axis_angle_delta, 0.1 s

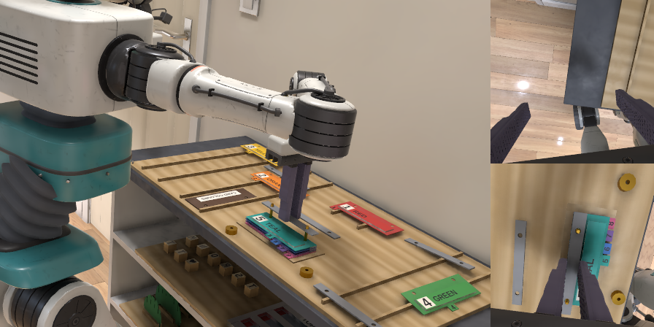R 314 -376 862, 0 1 -100, -96 28 0, 17. L 410 180 953, 0 0 -100, 0 -100 0, 128. Base. Camera -705 -971 1399, 76 54 -35, 61 -79 11

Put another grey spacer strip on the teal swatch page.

right position: 0.0 0.0 -0.6; gripper: 1.0
